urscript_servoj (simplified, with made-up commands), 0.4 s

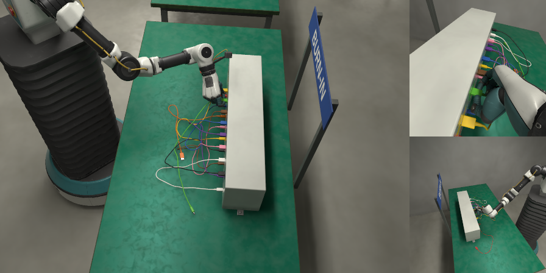R joints 21 27 62 -19 -88 137, 429 -596 108, 35 -32 -88, -72 -69 -3, 3, tips 17 33 106, 18 58 108, 6 45 63, -10 43 56, -22 42 51. Torso joints 439. Base. Camera -326 -1326 1344, 38 43 -82, 77 -63 3
servoj([0.3640, 0.4648, 1.0872, -0.3289, -1.5281, 2.3833])
rq_move(247)
set_thumb([0.017, 0.033, 0.106])
set_index([0.018, 0.058, 0.108])
set_middle([0.006, 0.045, 0.063])
set_ring([-0.010, 0.043, 0.056])
set_little([-0.022, 0.042, 0.051])
set_torso([0.439])
set_base([0.000, 0.000, 0.0000])

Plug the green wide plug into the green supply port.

servoj([0.4004, 0.4526, 1.0333, -0.3699, -1.5117, 2.3817])
rq_move(255)
set_thumb([0.020, 0.050, 0.096])
set_index([0.023, 0.037, 0.094])
set_ring([-0.011, 0.042, 0.056])
set_little([-0.021, 0.042, 0.050])
set_base([0.000, 0.000, 0.0001])
